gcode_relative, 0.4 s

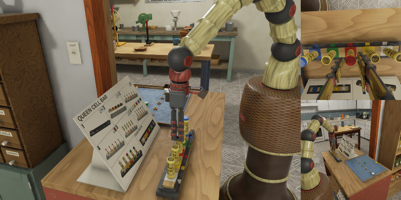R 623 376 129, 0 0 -100, 35 94 0, 36. Base. Camera 750 1093 595, -3 -91 -42, -100 5 -4

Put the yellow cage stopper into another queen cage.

G91 G1 X0.2 Y-1.2 Z2.5 A0.0 B0.0 C0.0 S35.1
